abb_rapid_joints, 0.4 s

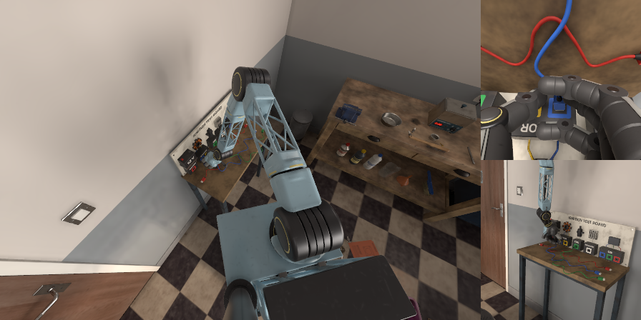R joints -2 75 16 105 -17 -26 -117, 696 268 60, 39 41 -83, -72 69 0, 21, tips 0 -32 176, 30 -16 151, 0 13 178, -30 -20 146. Torso joints 853. Base. Head -13 58. Camera 7 188 1139, 51 -11 -85, -22 -98 0
MoveAbsJ [-1.8,75.0,16.2,104.9,-16.6,-26.0,-117.0], vmax, fine, tool0;
g_MoveTo 21.1;
Set_thumb [0.0,-31.5,176.2];
Set_index [30.3,-16.4,151.4];
Set_middle [0.0,12.9,178.4];
Set_ring [-30.3,-19.5,145.6];
Set_torso [852.9];
Set_base [0.0,0.0,0.0];
Set_head [-12.7,58.5];

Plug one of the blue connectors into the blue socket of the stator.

MoveAbsJ [-1.7,74.9,16.2,105.0,-16.7,-26.0,-117.0], vmax, fine, tool0;
g_MoveTo 0.0;
Set_thumb [0.0,-12.5,175.2];
Set_index [30.3,-16.2,151.6];
Set_middle [0.0,7.9,176.4];
